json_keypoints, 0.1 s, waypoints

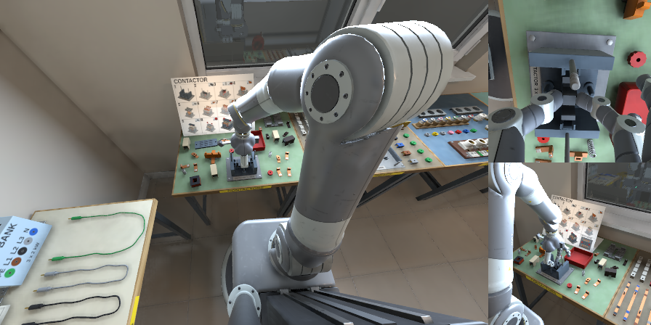R 454 131 73, 1 0 -100, 100 6 1, 15, tips 0 -20 176, 30 95 176, 0 18 177, -30 95 176. Base. Head -3 56. Camera 11 153 703, 56 -3 -83, -6 -100 0
{"arm": {"points": [452.4, 131.2, 192.6, 436.7, 130.5, 72.4, 471.2, 132.5, 72.9], "thumb": [0.0, -20.4, 175.6], "index": [30.3, 94.6, 176.3], "middle": [0.0, 17.5, 177.4], "ring": [-30.3, 95.0, 176.3]}, "base": [0.0, 0.0, 0.000], "head": [-0.060, 0.974]}

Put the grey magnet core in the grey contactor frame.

{"arm": {"points": [452.0, 130.2, 191.0, 443.7, 130.0, 70.9, 464.5, 131.4, 71.2], "thumb": [0.0, -10.6, 172.0], "index": [30.3, 94.1, 175.8], "middle": [0.0, 1.6, 171.3], "ring": [-30.3, 94.9, 176.4]}, "base": [-0.5, 0.0, 0.000], "head": [-0.057, 0.965]}
